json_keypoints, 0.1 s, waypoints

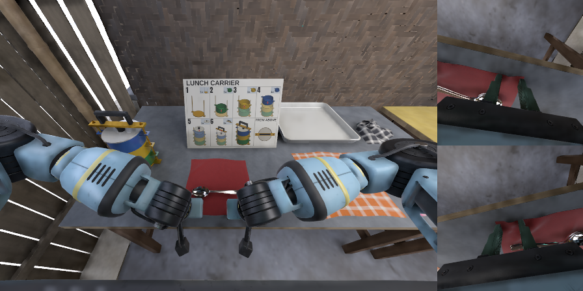R 370 -78 815, 26 0 -97, 0 100 0, 32. L 374 99 815, 27 0 -96, 0 100 0, 33. Base. Head 0 46. Camera 196 0 1306, 70 0 -72, 0 -100 0
{"right": {"points": [339.3, -77.8, 931.0, 370.4, -103.9, 815.1, 370.6, -51.6, 815.2]}, "left": {"points": [341.5, 98.7, 930.8, 373.9, 125.2, 815.3, 374.1, 72.3, 815.3]}, "base": [0.0, 0.0, 0.000], "head": [0.001, 0.799]}

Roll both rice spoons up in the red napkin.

{"right": {"points": [339.7, -74.3, 929.1, 370.4, -97.9, 813.0, 370.5, -50.1, 813.2]}, "left": {"points": [342.0, 94.8, 927.9, 373.9, 118.1, 812.2, 374.1, 71.0, 812.4]}, "base": [0.3, 0.2, 0.000], "head": [-0.003, 0.799]}
